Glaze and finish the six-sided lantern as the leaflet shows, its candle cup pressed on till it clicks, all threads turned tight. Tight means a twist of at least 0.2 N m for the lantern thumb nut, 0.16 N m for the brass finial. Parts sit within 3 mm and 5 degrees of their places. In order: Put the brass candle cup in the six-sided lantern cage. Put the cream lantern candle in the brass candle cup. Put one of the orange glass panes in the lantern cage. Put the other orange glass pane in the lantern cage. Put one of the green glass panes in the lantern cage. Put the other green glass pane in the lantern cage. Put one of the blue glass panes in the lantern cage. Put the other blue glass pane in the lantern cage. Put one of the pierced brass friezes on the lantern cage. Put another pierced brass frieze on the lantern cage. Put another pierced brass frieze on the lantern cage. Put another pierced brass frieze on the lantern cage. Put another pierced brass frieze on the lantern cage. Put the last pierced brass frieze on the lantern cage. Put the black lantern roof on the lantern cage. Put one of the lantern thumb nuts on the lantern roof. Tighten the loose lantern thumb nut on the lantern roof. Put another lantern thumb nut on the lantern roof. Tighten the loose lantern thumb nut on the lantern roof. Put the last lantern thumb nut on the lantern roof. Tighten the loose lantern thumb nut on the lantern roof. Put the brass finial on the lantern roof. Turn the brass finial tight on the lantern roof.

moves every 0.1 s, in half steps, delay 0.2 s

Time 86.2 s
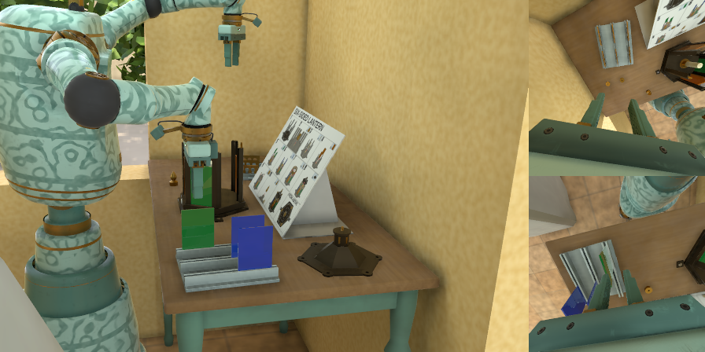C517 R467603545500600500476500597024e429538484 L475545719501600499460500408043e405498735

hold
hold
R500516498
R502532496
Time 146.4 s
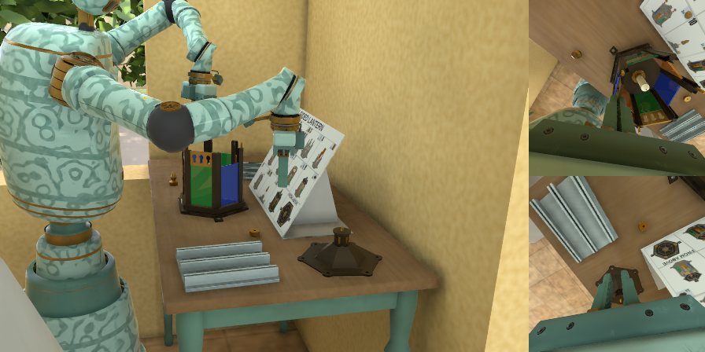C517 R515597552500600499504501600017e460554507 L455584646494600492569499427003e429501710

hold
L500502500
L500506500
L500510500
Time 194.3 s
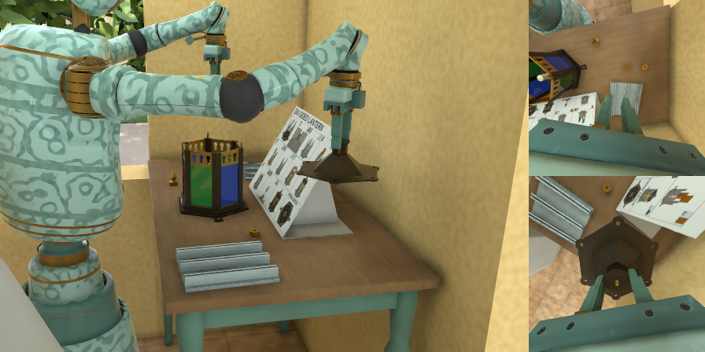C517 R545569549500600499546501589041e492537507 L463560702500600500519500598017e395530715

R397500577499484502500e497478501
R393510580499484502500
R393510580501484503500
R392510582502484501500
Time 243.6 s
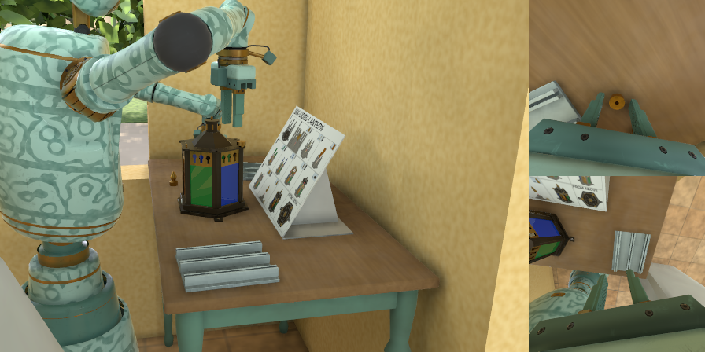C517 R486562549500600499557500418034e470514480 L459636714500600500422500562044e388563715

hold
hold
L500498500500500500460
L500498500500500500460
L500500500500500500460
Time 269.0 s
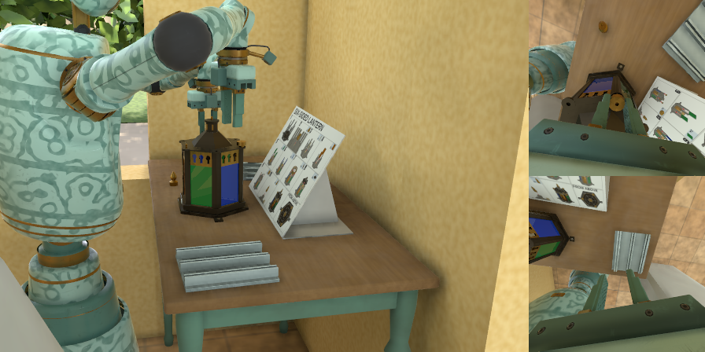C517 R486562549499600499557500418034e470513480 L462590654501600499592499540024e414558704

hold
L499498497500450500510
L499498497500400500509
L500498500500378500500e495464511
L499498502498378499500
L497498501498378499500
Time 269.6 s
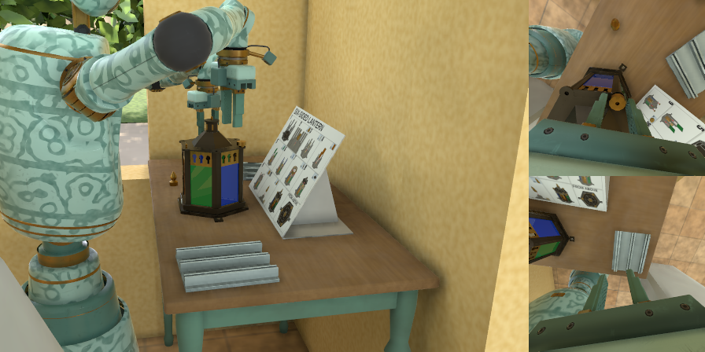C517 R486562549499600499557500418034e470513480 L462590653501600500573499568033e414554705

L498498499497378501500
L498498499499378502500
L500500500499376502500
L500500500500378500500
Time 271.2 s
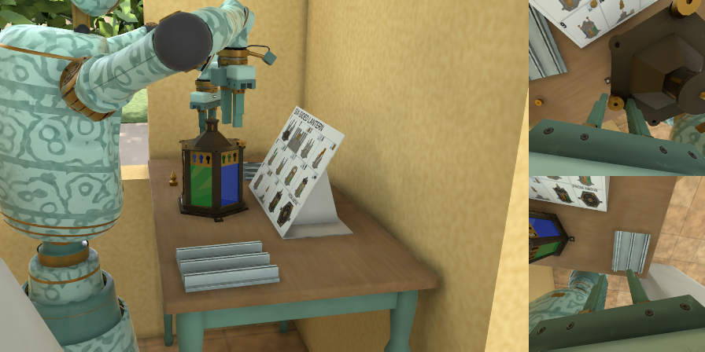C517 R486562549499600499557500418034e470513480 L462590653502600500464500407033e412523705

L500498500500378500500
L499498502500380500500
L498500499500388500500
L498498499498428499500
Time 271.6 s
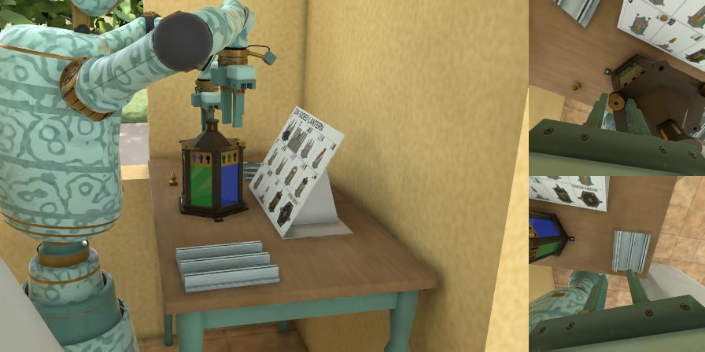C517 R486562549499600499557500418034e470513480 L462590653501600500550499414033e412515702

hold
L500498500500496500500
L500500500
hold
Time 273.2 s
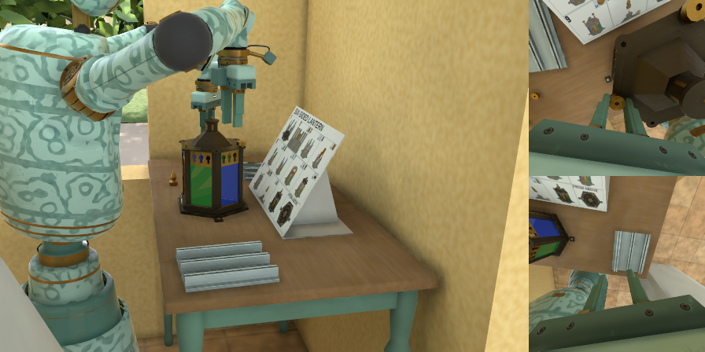C517 R486562549499600499557500418034e470513480 L462590654501600500452500412025e412525705

L500498496501614498500
L500498496501612498500
L500498496499612497500
L500498496498614499500
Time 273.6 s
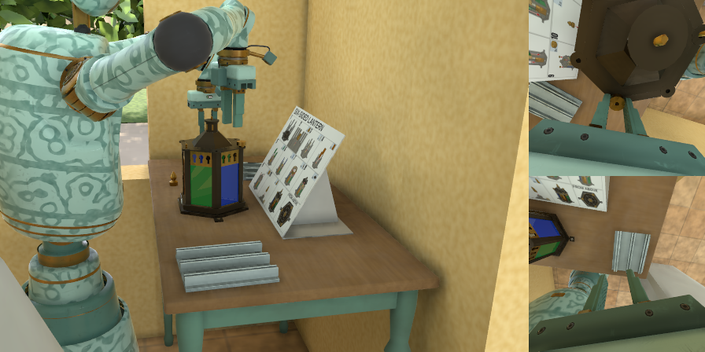C517 R486562549499600499557500418034e470513480 L462590654501600500403501477024e412532707

L500498496501614498500
L499498497499614497500
L499498497498612499500
L499498497500612500500
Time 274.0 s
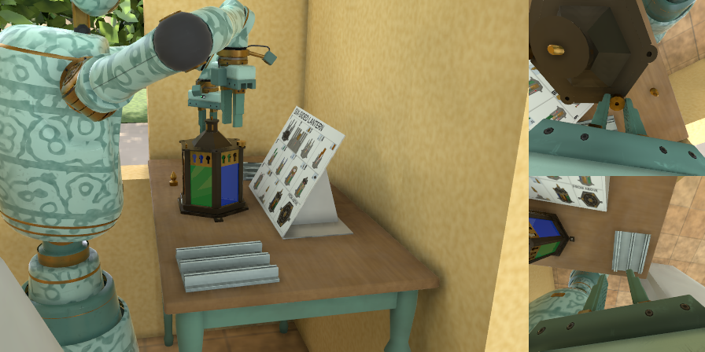C517 R486562549499600499557500418034e470513480 L462590654501600500417501556024e412539707

L499498497501610498500
L499498497501586498500e502534496
L499498497500562500500
L499498497500550500500
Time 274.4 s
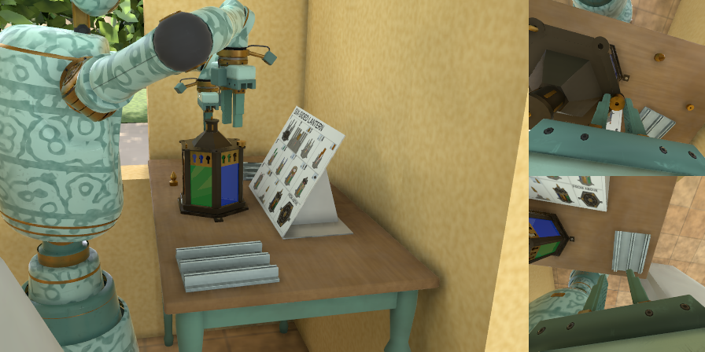C517 R486562549499600499557500418034e470513480 L462590654501600500485500599024e413545707

L498498499500496500500
hold
hold
hold
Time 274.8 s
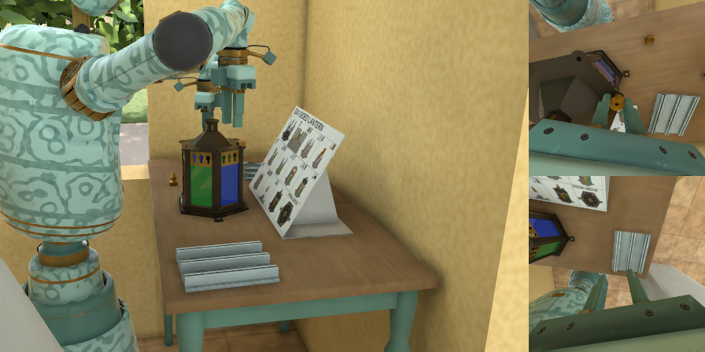C517 R486562549499600499557500418034e470513480 L462590654501600500512500599024e413549706

hold
L498498499500508500500
L498498499500518500500
L498498499500524500500
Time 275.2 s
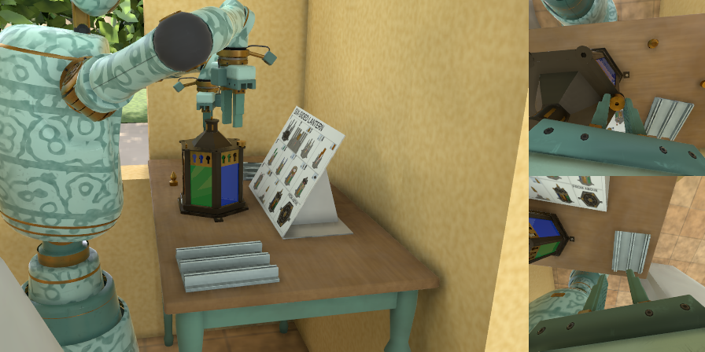C517 R486562549499600499557500418034e470513480 L462590654501600500507500600024e413548706

L498498499500526500500
L498498499500526500500
L498498499500524500500
L498498499500520500500
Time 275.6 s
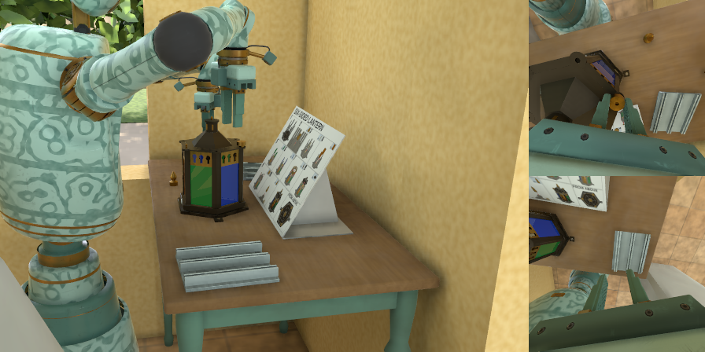C517 R486562549499600499557500418034e470513480 L462590654501600500523500597024e413549706

L498498499500516500500
L498498499500512500500
L498498499500510500500
hold
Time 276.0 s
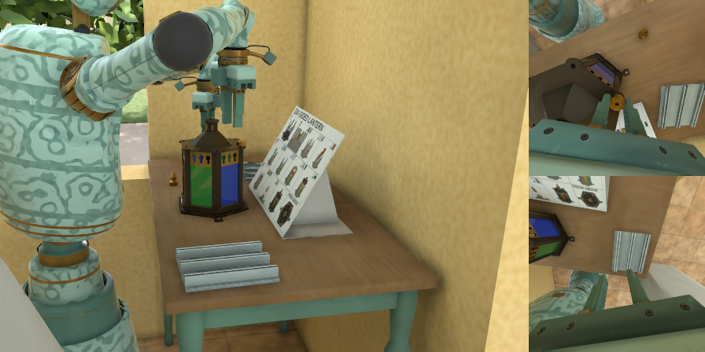C517 R486562549499600499557500418034e470513480 L462590654501600500534500594024e413550706

hold
L498498499500502500510
hold
hold
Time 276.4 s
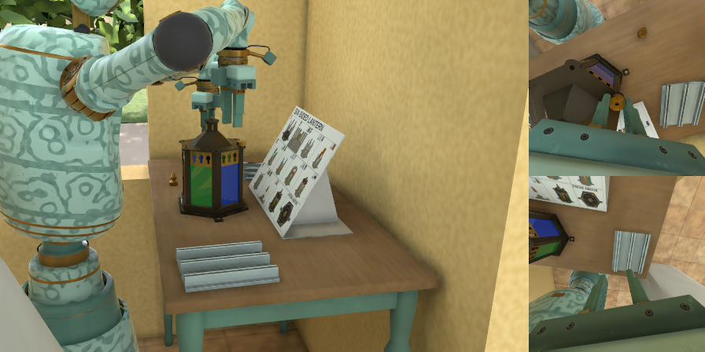C517 R486562549499600499557500418034e470513480 L462590654501600500537500593024e413551706

hold
L500496500
L499478502500498500500
L499462508500492500510
L497468538500470500500
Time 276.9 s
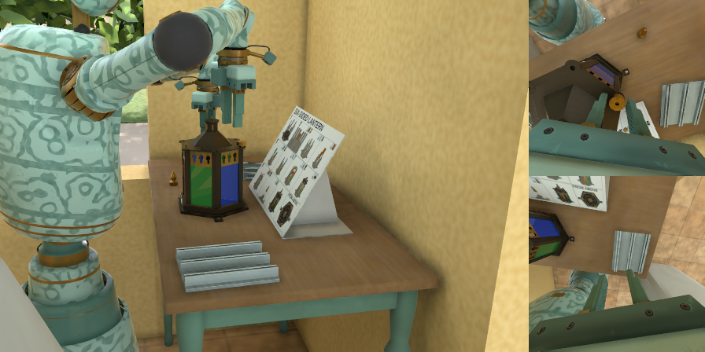C517 R486562549499600499557500418034e470513480 L462590654501600500537500593034e413551706

L495488572500450500500
L492518599500444500500
L490546609500446500500
L490558613500446500500
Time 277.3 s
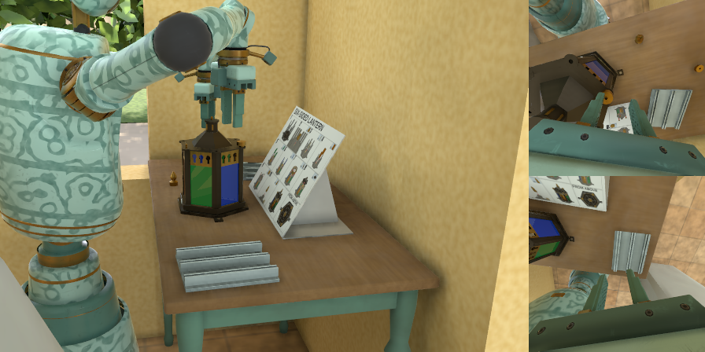C517 R486562549499600499557500418034e470513480 L462585661501600500518500598044e408545709

L490558613500448500500
L491560616500448500500
L491560616502448501500
L491560616503448499500
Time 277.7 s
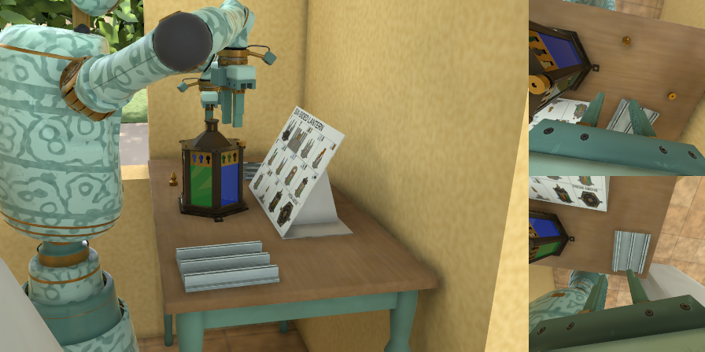C517 R486562549499600499557500418034e470513480 L460595685501600499478501598044e394551715

L492560614501448498500
L489560615501448498500
L490560613503448499500
L492566603502452501500
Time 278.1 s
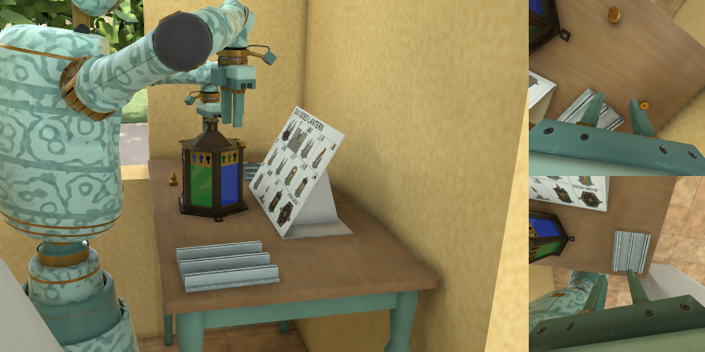C517 R486562549499600499557500418034e470513480 L458609710501600499443501582044e385555717

L495570587500460500500
L498564556501474498500
L500548524
L499526506503498499500
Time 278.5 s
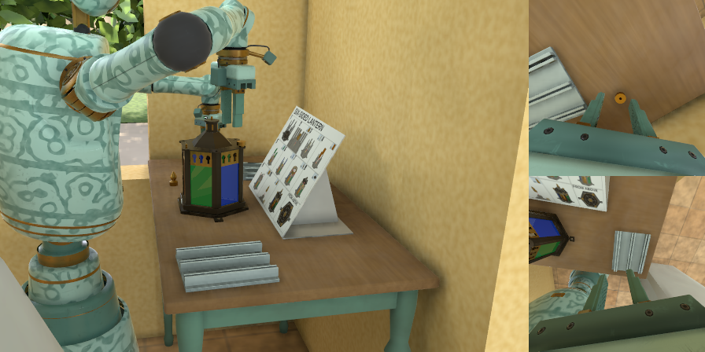C517 R486562549500600499557500418034e470513480 L456623732500600499418501558044e386560716

hold
L501500498
hold
hold
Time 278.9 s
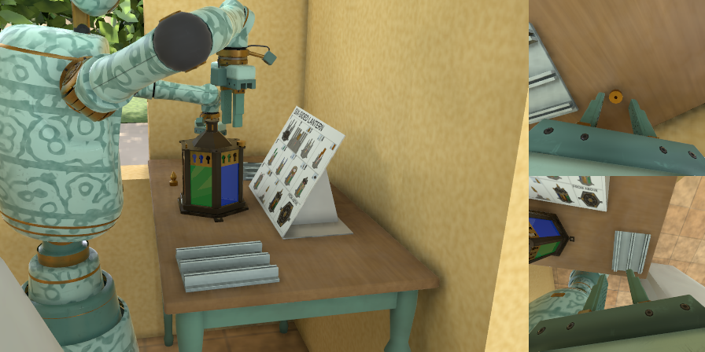C517 R486562549499600499557500418034e470513480 L456629735501600499416501553044e387563715

hold
L502512501
L503526503
L503532503
L502530501
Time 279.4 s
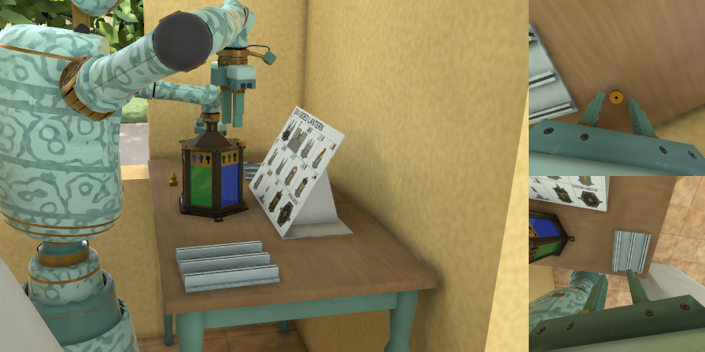C517 R486562549499600499557500418034e470513480 L456630735501600500416501554044e387563714

L499522497
L498512499
hold
hold
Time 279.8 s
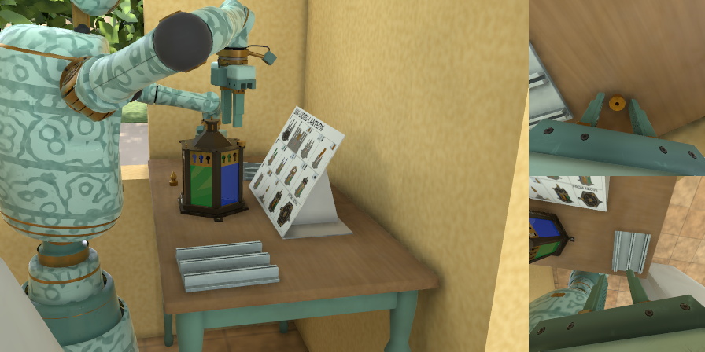C517 R486562549499600499557500418034e470513480 L457636736501600499416501554044e389566713

hold
L500498500501500498460
L500498500501500498460
L498500499500500500474
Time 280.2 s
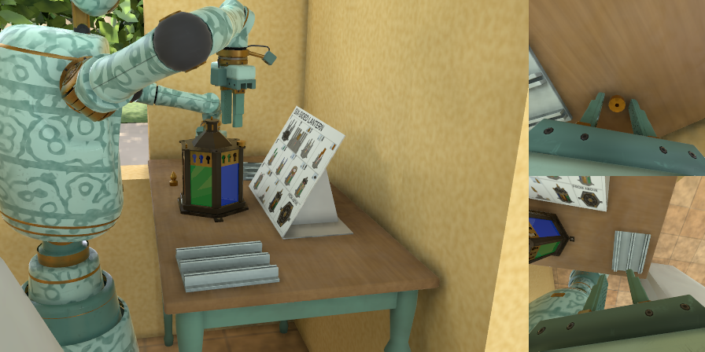C517 R486562549499600499557500418034e470513480 L457637736501600500416501554042e389566713

L498500499
hold
hold
L500480500
L500456496500498500500
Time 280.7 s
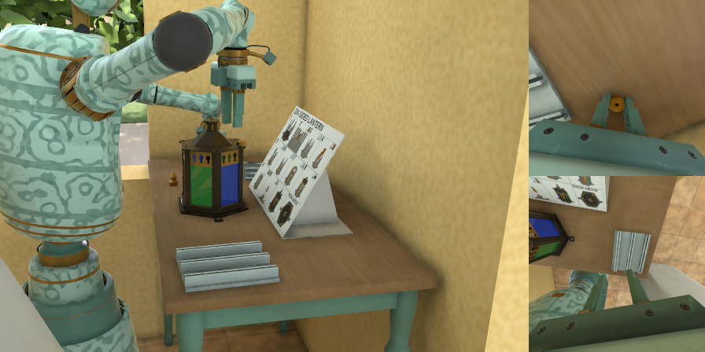C517 R486562549499600499557500418034e470513480 L457637736502600500416501554024e389566713

L498424484500494500500
L497404466500490500500
L496400444500488500500
L497408422497488501500
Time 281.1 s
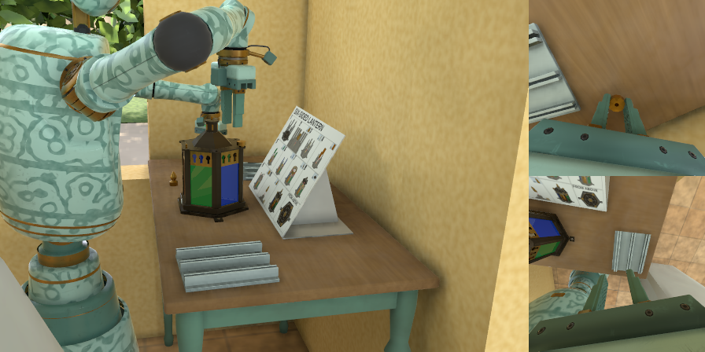C517 R486562549499600499557500418034e470513480 L457626734502600500414501551024e386563715

L495420406497488501500
L495428395497488501500
L493438390499488502500
L495444387499488502500
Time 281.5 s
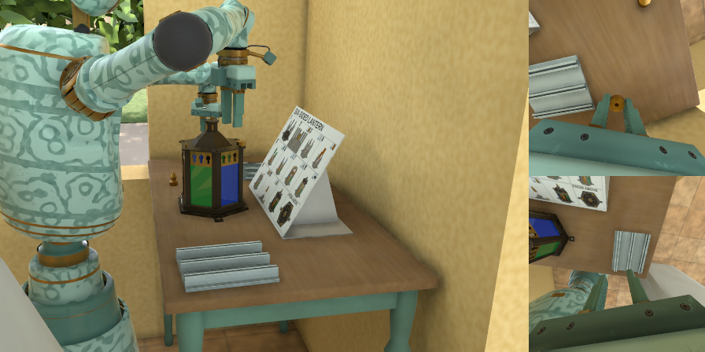C517 R486562549499600499557500418034e470513480 L456607717503600500410502543024e382555718

L496444385497488501500
L494446384497490501500
L495446382497490501500
L495446382499488502500
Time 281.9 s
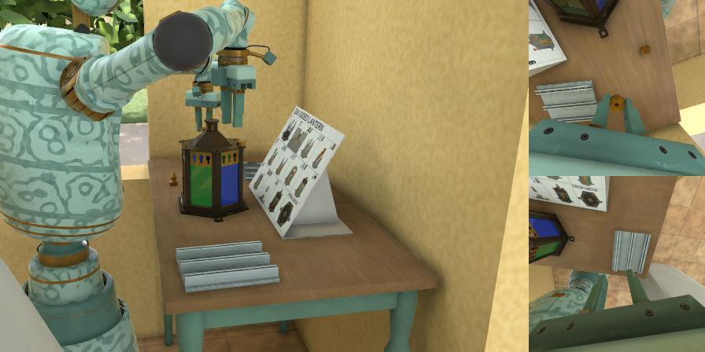C517 R486562549499600499557500418034e470513480 L455596693503600500407502535024e385550718

L494444384499488502500
L494444384497488501500
L495446387497490501500
L494446384497490501500
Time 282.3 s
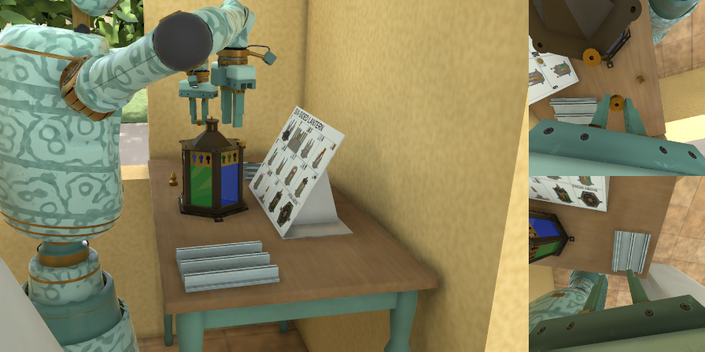C517 R486562549499600499557500418034e470513480 L453584669502600501404502528024e396542715

L495446382498488499500
L495448382500488500500
L493456381499488502500
L493472381497486501500
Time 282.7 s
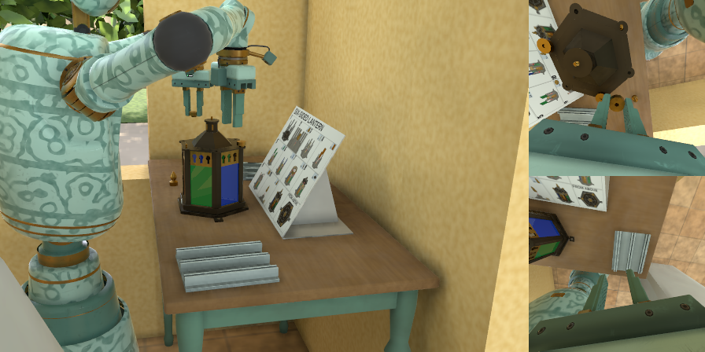C517 R486562549499600499557500418034e470513480 L452573645502600500402502520024e411530707

L495506391498484499500
L495540411498484499500
L495550446497488501500
L497544477
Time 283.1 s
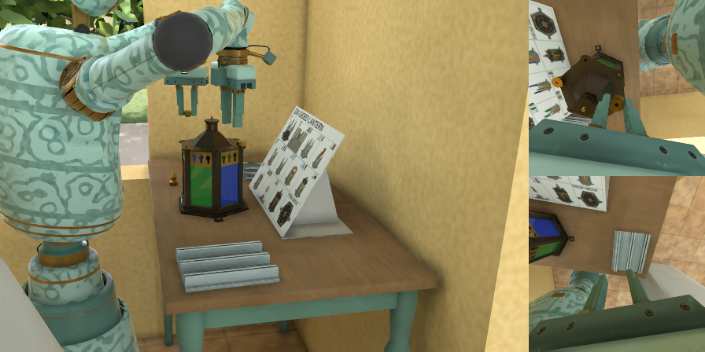C517 R486562549499600499557500418034e470513480 L451571622502600501400501509024e425519691

L498524495498496499500
L499508497498498499500
hold
hold
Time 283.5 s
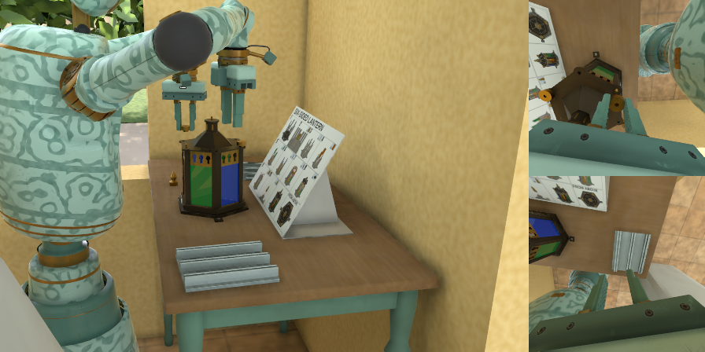C517 R486562549499600499557500418034e470513480 L451579617501600500400501504024e431523687

L500514500
L500530500
L498536499
L498532499
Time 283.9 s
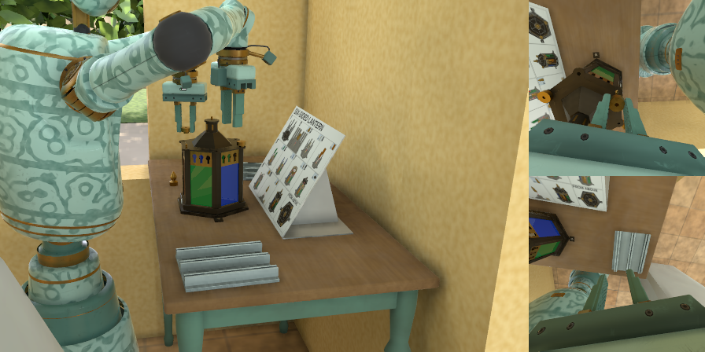C517 R486562549499600499557500418034e470513480 L451581617501600500400501505024e431524687

L498520499
hold
hold
hold
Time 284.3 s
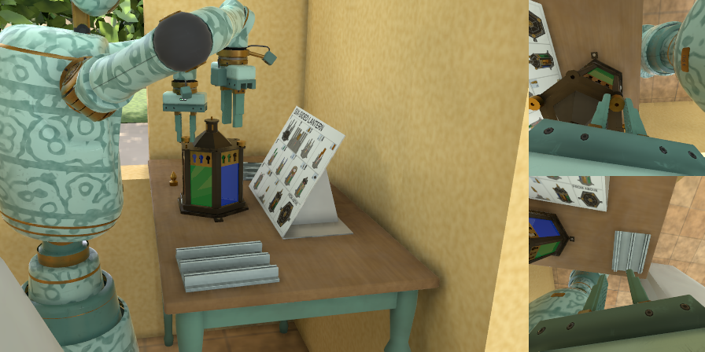C517 R486562549499600499557500418034e470513480 L451587617501600500400501505024e432529687

L500500500500478500500
L500502500500440500500
L497504501500412500500
L497504501500402500500
L498504499497400501500
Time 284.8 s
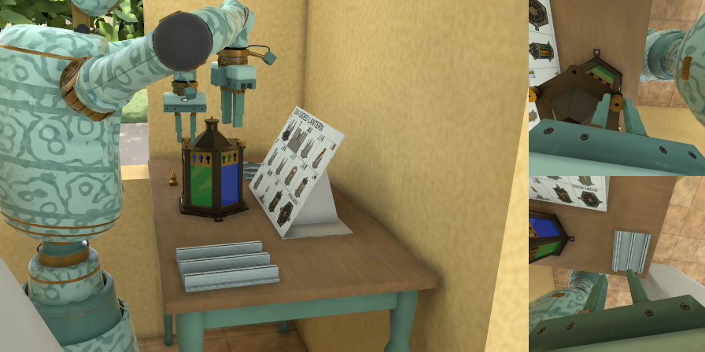C517 R486562549499600499557500418034e470513480 L451587617501600500401501485024e432526686

L498504499497398501500
L498506499499400502500
L497506501499400502500
L497506501499400502500
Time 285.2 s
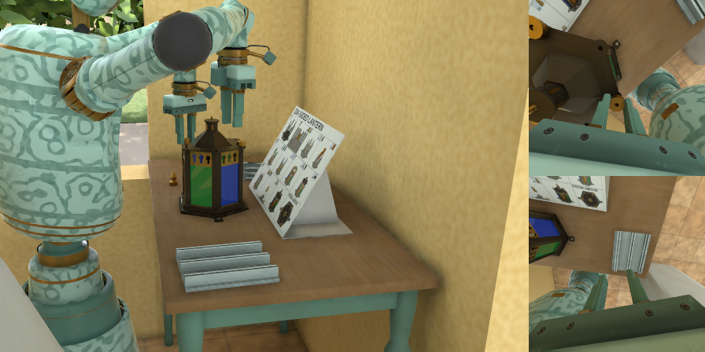C517 R486562549499600499557500418034e470513480 L451588617502600499437501422024e430517685

L497506501499400502500
L497504501500400500500
L496504500500400500500
L496504500499448502500
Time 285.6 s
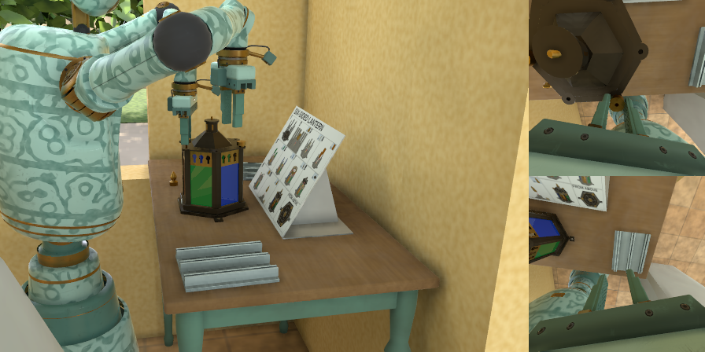C517 R486562549499600499557500418034e470513480 L451588617502600499505499400024e428508681

L496506500499530502500
L497504501500590500500
L500504500500612500500
L500504500500616500500
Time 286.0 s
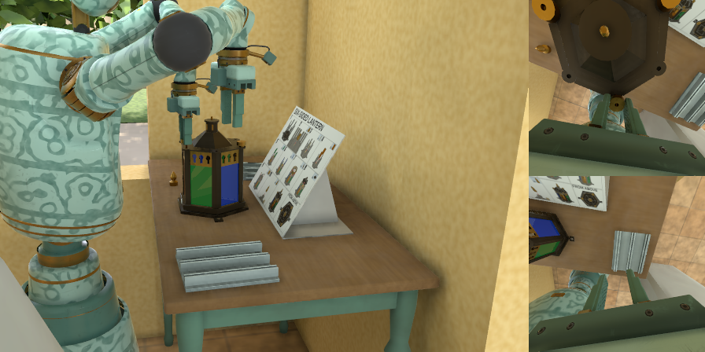C517 R486562549499600499557500418034e470513480 L451588617502600500536499407024e427503679

L500504500501616498500
L498504499501616498500
L500504500503614499500
L500504500502616501500
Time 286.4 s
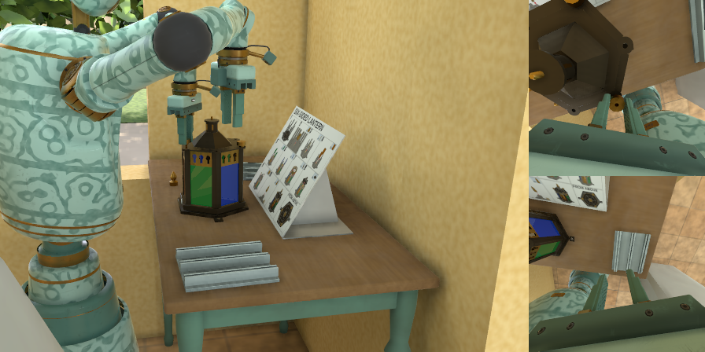C517 R486562549499600499557500418034e470513480 L451588617502600499457500410024e429513684

L500504500500618500500
L500504500501616498500
L500504500501616498500
L500504500501614498500
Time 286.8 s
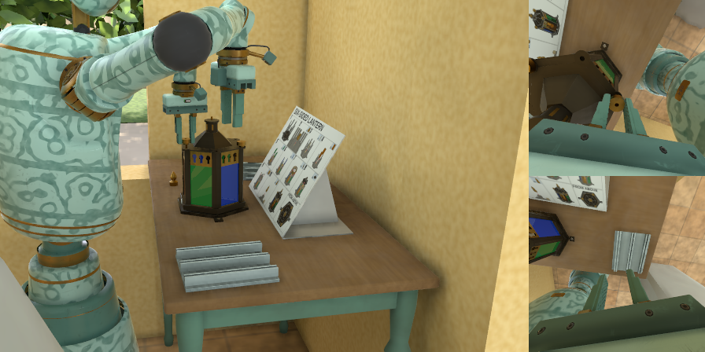C517 R486562549500600499557500418034e470513480 L451588617501600500405501470024e431522686

L500504500500614500500
L501504498500614500500
L501502498501612498500
L499500497501612498500
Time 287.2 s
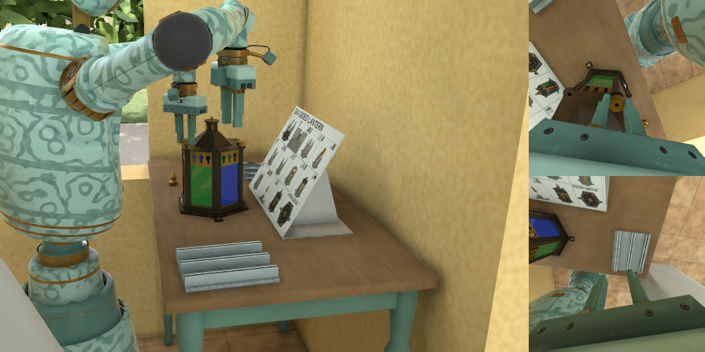C517 R486562549499600499557500418034e470513480 L451588617501600500414501551024e432532687

L499502497501614498500
L501502498500612500500
L501502498500612500500
L499502497500614500500
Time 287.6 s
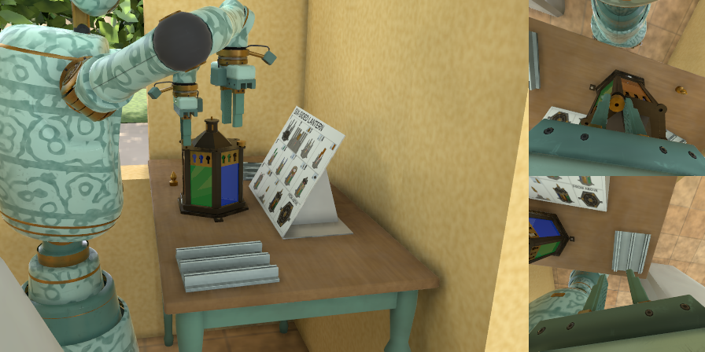C517 R486561549500600499557500418034e470513480 L451589617501600500479500598024e433541687

L499504497499614497500
L500502496498612499500
L500502496500612500500
L500502496500614500500
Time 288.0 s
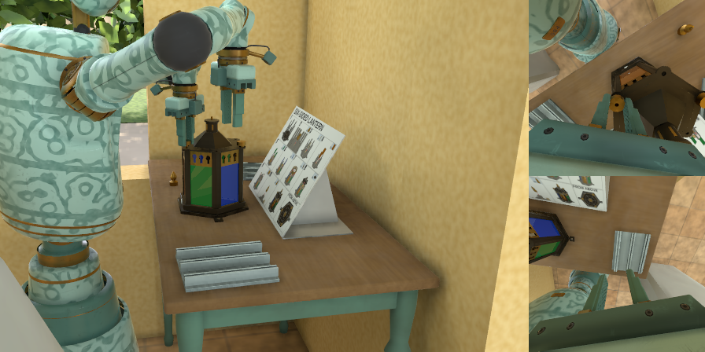C517 R486561549500600499557500418034e470513480 L451589617501600500558499581024e433550686

L500502496498612499500
L500500496498588499500
L500500496500544500500
hold
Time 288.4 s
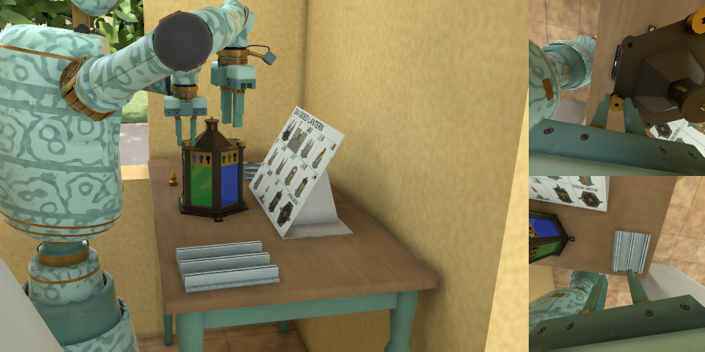C517 R486562549499600499557500418034e470513480 L451590617501600500599499512024e433558683

hold
L498498495498450499510e501468512
L499496493498400499509
L499496493498376499500
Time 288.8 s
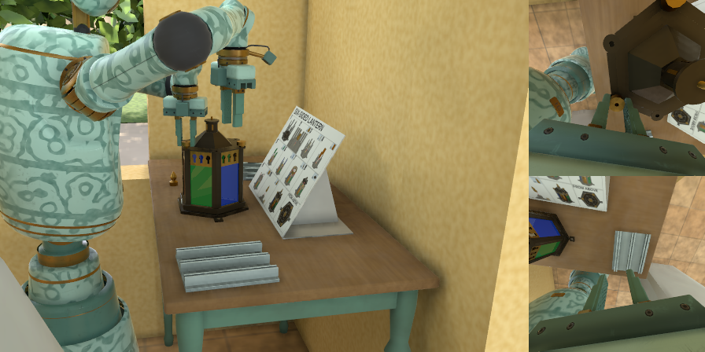C517 R486561549500600499557500418034e470513480 L451590617501600500600499493024e433560683

L498496499498376499500
L499498502497378501500e497454512
L499498502497380501500
L500500500497378501500
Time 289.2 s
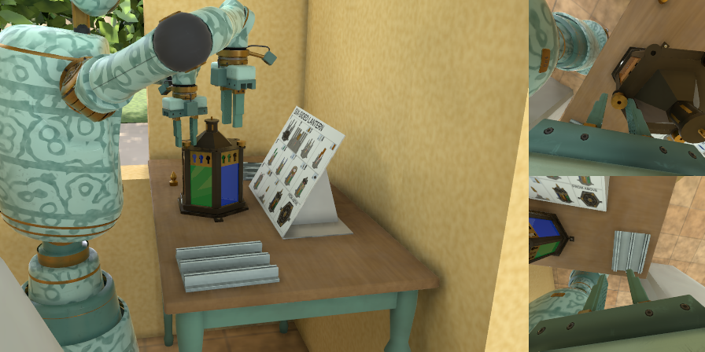C517 R486562549499600499557500418034e470513480 L451590616502600500574499567033e434548686

L498500499497380501500
L498498499499378502500e497452501
L498498499499380502500
L498498499499378502500
